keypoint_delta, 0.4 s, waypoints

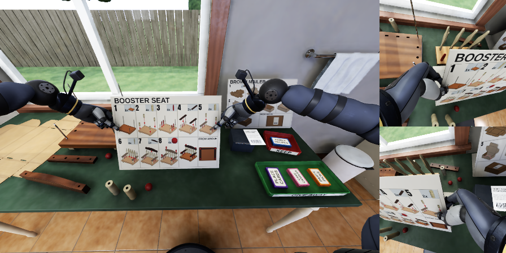R 108 341 395, -70 65 -29, 9 49 87, 0, tips 15 39 124, 23 53 125, 6 54 125, -10 43 56, -22 42 51. L -291 341 389, 71 65 -28, 11 -49 -87, 0, tips 15 -37 124, 17 -50 125, 6 -45 63, -10 -43 56, -22 -42 51. Base. Head -8 41. Camera 564, 0 66 75, 100 0 0

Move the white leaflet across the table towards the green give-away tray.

R541468473501501501501500501t501510496i500495499m500494497r500500500l500500500 L540468472502498498501502506t501490497i501510496m500501500r500501500l500500500 B500500501 E503499
